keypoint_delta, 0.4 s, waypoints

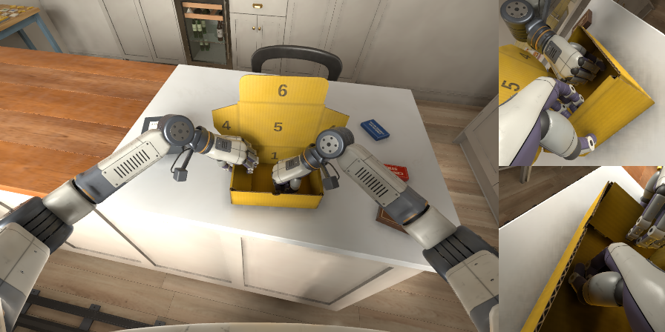R 104 599 366, 5 100 -5, -100 5 7, 0, tips 34 65 101, 21 42 63, 5 40 64, -10 38 59, -22 38 55. L -27 543 416, 20 95 23, -98 18 12, 38, tips 15 -22 124, 21 -72 125, 5 -76 125, -13 -73 122, -28 -75 109. Base. Head 0 52. Camera 593, 0 79 62, 100 0 0

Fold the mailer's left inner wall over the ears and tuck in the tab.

R500512499505499500506500500t500489510i500500500m500500500r500499500l500499500 L503506501508496499463509506t502484497i500510499m500507499r500505500l500505500 B500500500
